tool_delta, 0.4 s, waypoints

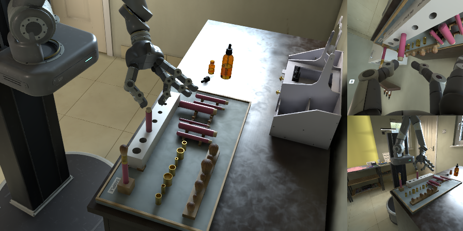R -39 703 916, 21 62 -76, 94 8 33, 31, tips 0 -28 176, 30 125 156, 0 26 178, -30 124 157. Base. Camera 865, 2 64 77, 100 -3 0

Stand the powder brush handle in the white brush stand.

R509554492484540473499t500500500i500500501m500500500r500501499
